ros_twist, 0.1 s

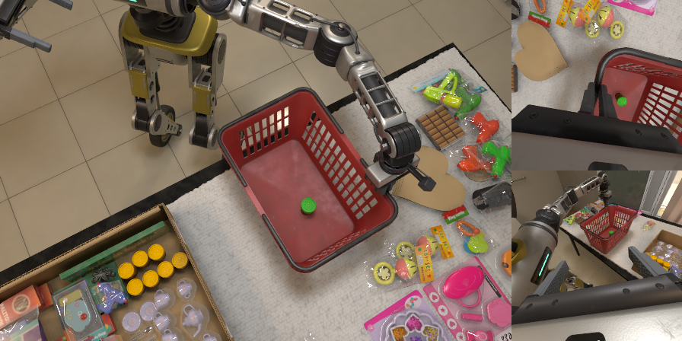R 280 -54 506, -4 89 -45, 99 10 11, 110. L 344 725 251, 13 14 -98, 72 -69 0, 9. Camera 731 509 1241, -33 -9 -94, -28 96 0

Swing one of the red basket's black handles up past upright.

right_twist: {linear: {x: 0.000, y: 0.000, z: 0.000}, angular: {x: 0.00, y: 0.00, z: 0.00}}
right_gripper: {position: 0.110}
left_twist: {linear: {x: -0.006, y: -0.022, z: 0.070}, angular: {x: 0.51, y: -0.42, z: 0.00}}
left_gripper: {position: 0.007}
